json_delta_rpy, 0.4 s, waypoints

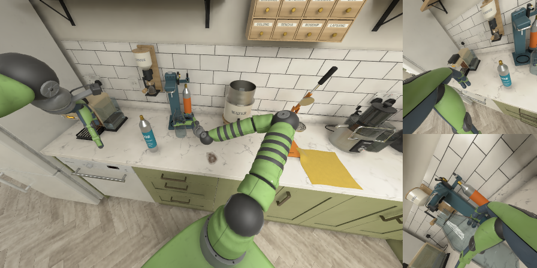R 679 -343 1087, 81 57 -14, 58 -82 0, 86, tips 16 -12 144, 23 89 144, 6 89 145. L 520 37 1318, 0 0 -100, -100 0 0, 118, tips 15 27 141, 23 -110 144, 6 -110 144. Camera 38 -51 1639, 57 -43 -70, -60 -80 0

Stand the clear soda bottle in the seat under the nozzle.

{"right": {"position": {"x": 89.4, "y": -25.6, "z": -0.8}, "rotation": {"roll": -0.6, "pitch": 0.3, "yaw": -16.0}, "grip": 0.61, "thumb": {"thumb_x": 0.1, "thumb_y": 17.9, "thumb_z": 4.0}, "index": {"index_x": -1.1, "index_y": -15.8, "index_z": -2.1}, "middle": {"middle_x": 0.0, "middle_y": -10.6, "middle_z": -2.1}}, "left": {"rotation": {"roll": -0.1, "pitch": 0.0, "yaw": 0.0}}}
